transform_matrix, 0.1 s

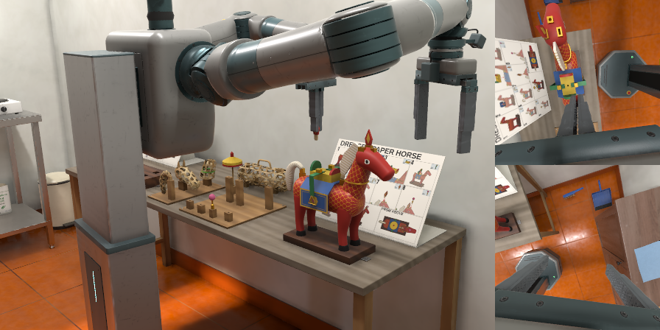R 383 -577 1173, 0 0 -100, -29 -96 0, 128. L 511 -55 1107, 0 0 -100, -99 -13 0, 4. Base. Camera -555 -1248 1427, 54 80 -26, 82 -57 -4
right matrix: 0.956 -0.294 0.000 0.383 -0.294 -0.956 0.000 -0.577 0.000 0.000 -1.000 1.173; gripper: 0.128
left matrix: 0.132 -0.991 -0.002 0.511 -0.991 -0.132 0.004 -0.055 -0.004 0.001 -1.000 1.107; gripper: 0.004
base: 0.000 0.000 0.000

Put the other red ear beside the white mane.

right matrix: 0.956 -0.294 0.002 0.383 -0.294 -0.956 0.000 -0.577 0.002 0.000 -1.000 1.173
left matrix: 0.131 -0.991 0.005 0.526 -0.991 -0.131 -0.001 -0.116 0.002 -0.004 -1.000 1.134; gripper: 0.000
